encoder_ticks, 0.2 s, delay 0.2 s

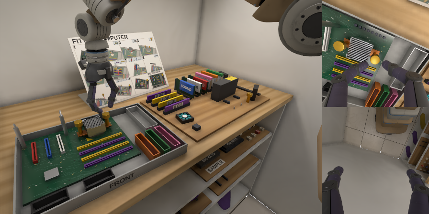R joints 153 3 -146 69 -85 72 35, 404 -243 379, 0 0 -100, 0 100 0, 126, tips 0 -74 146, 0 74 147. L joints 12 124 -112 82 11 42 -88, -64 732 96, 0 0 -100, 99 12 0, 27, tips 0 22 145, 0 -22 146. Torso joints 478. Base. Camera -356 288 378, 70 53 -49, 61 -79 2
3785,2085,384,2828,1083,2866,2443,126,0,-74,146,0,74,147,2184,3464,770,2977,2175,2523,1046,27,0,22,145,0,-22,146,478,0,0,2048

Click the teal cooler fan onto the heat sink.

3784,2086,384,2828,1084,2867,2442,126,0,-74,146,0,74,147,2154,3482,798,3010,2174,2513,1037,55,0,40,146,0,-39,146,478,0,0,2048
